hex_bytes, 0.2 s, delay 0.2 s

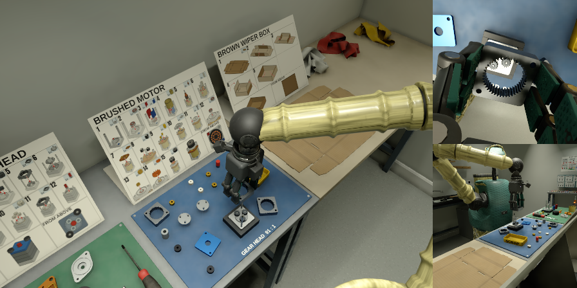R 73 736 512, -1 100 1, 74 0 67, 56. Camera 890, 1 74 67, 100 -1 0

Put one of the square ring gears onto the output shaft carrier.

7EC7F98028008008018EF
